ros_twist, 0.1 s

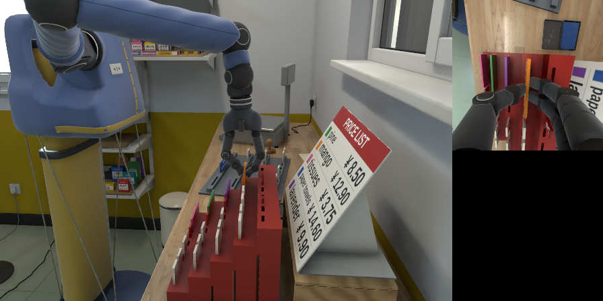R 753 -425 212, 7 2 -100, 99 15 7, 0, tips 0 -13 176, 15 9 178, -15 9 177. Base. Camera 950 -1421 586, -23 92 -30, 97 24 -1

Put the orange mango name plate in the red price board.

twist: {linear: {x: 0.001, y: 0.000, z: -0.028}, angular: {x: 0.00, y: 0.00, z: 0.00}}
gripper: {position: 0.000}
thumb: {thumb_x: 0.000, thumb_y: 0.000, thumb_z: 0.000}
index: {index_x: 0.000, index_y: 0.000, index_z: 0.000}
middle: {middle_x: 0.000, middle_y: 0.000, middle_z: 0.000}
cmd_vel: {linear: {x: 0.000, y: 0.000}, angular: {z: 0.00}}
